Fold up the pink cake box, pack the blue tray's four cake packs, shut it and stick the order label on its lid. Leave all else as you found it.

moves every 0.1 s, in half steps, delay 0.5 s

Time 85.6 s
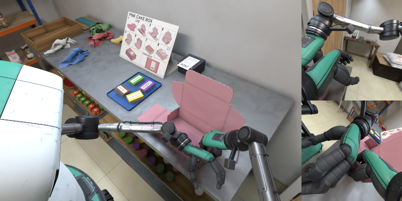C545 R538672342500600500421500562007t515536624i520558625m504559624r488560621l473558609e545623248 L530661309509557419406533512057t515489625i521417625m504417625r488416621l472414609e421645362

hold
R504504504
hold
hold
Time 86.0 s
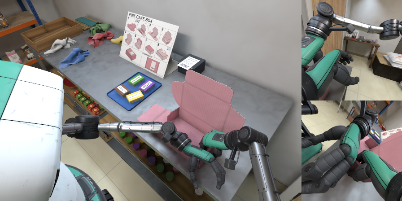C545 R538672342500600500421500562007t515537623i521559625m504558624r488560621l473557609e545623248 L530661309509557419406533512057t515489625i521417625m504417625r488416621l472415609e421645362

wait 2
Rt500503499i500499500
Rt500501500i500499500
Rt500499500i500501500m500501500r500501500l500501500
Rt500498500i500502500m500502500r500502500l500502500
Rt500498500i500503500m500503500r500503500l500503500
Rt500497500i500503500m500504500r500504500l500504500
Rt500491500i500508500m500509500r500508500l500508500
Rt500491501m500508501r500507500l499512500
Rt500492500i500506500r500505500l500510500 L498536500
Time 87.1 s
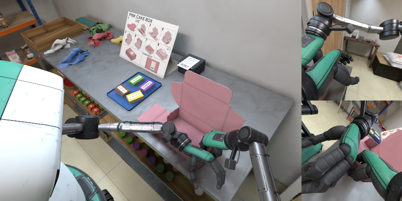C545 R538672342500600500421500561009t515536624i521559625m504559624r488560621l473557609e545623248 L530661309509557419406533512057t515489625i521417625m504417625r488416621l472415609e421645362

Rl500506500
Rt500498500m500501500
hold
R504494502 L498520498
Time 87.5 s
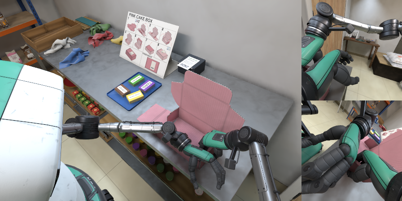C545 R538672342500600500421500561024t515528624i521567625m504567624r488568621l472566609e545623248 L530661309509557419406533512057t515489625i521417625m504417625r488416621l472415609e421645362

R502478502 L498490498
R504456498504506504500t500494500i500506500m500506500r500506500l500506500 L488460503480504505500t500495500i500505500m500505500r500505500l500505500
R505434488511516511500t500489500i500512500m500512500r500512500l500512500 L468436508490502499500
R511430477515522515500t500485500i500515500m500515500r500513500l501512500 L447434519506500492500e450476539
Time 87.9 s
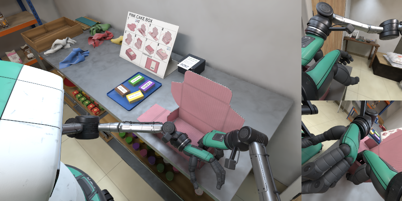C545 R538672342500600500421500561031t515524624i521569625m504570625r488570621l472572609e545623248 L530661309509557419406533512057t515489625i521417625m504417625r488416621l472415609e421645362

R516448471517522515500m500510500r500510500 L436454532522498491500t500493499i500504500r500502500
R524470471517520513500l501503500 L447476549530494492500t500499500i500501500
R528482470519520515500l500503500 L468490564532492496500
R532484468519518515500r500501500 L484496573534492500500i500499500
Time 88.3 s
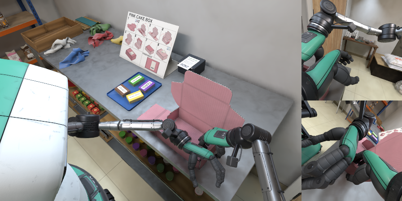C545 R539662341495600505426493567047t515516624i521578625m504578625r488578621l472581610e547621244 L526652310508555417406532512049t515486625i521421625m504421625r488420621l472419609e418644365

R532486466519518515500 L490498575536490502500t500501500
R532484466521520513500 L490498575536490502500
R530486466521520513500 L490498575536490502500
R530486466521518513500e489484445 L492500577538490502500
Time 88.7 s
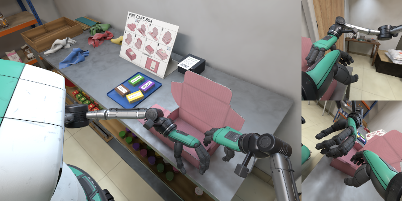C545 R543655335487597519438477575063t515508624i521586625m504585625r488585621l473588610e546620231 L517648322515570431407534515046t515483625i521423625m504422625r488422621l472420609e407636374

R532488466519518515500 L492502577538488502500
R532488470519518513500 L492500575538488502500
R531490478519518513500 L490500573536490502500
R532492492517516511500 L492504573536490502500
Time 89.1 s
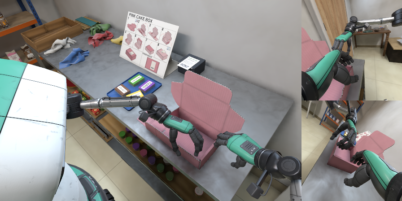C545 R549652330482593533449463578063t515508624i521586625m504585625r488586621l473588609e544619219 L516648336518584449406530516047t515484625i521423625m504422625r488422621l472420609e403629380

R539498510517514509500 L492510569534488502500
R546502529515514509500 L493528558528488506500
R553506545514514507500 L493556545521488511500
R549506555512512505500 L494582530513486515500e504510496
